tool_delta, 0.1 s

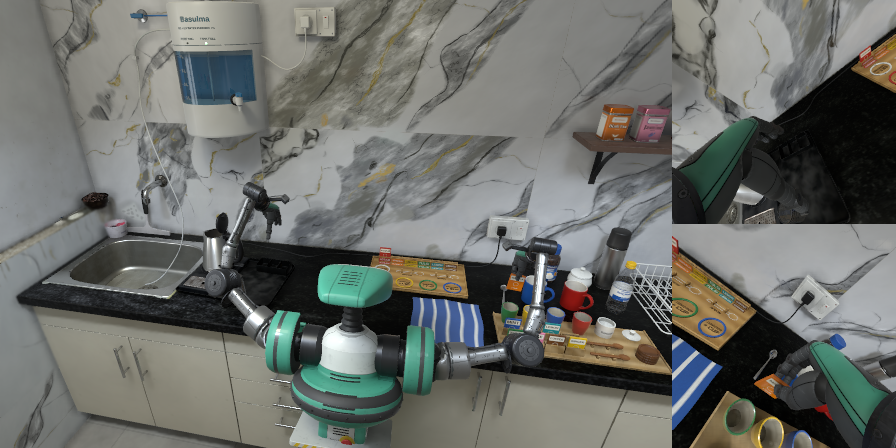R 654 823 1215, -3 100 5, 21 -4 98, 1, tips 16 39 124, 24 56 125, 6 54 125, -10 41 58, -22 41 52. L -245 702 1362, 0 100 0, -20 0 -98, 96, tips 15 12 123, 21 -106 124, 4 -106 125, -13 -107 122, -28 -104 102. Base. Camera 1010, 0 45 89, 100 1 0

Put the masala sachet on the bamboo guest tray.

R549530506498501500499t501507498i499498499m500496498r500500500l500500500 L500500500 B500500500
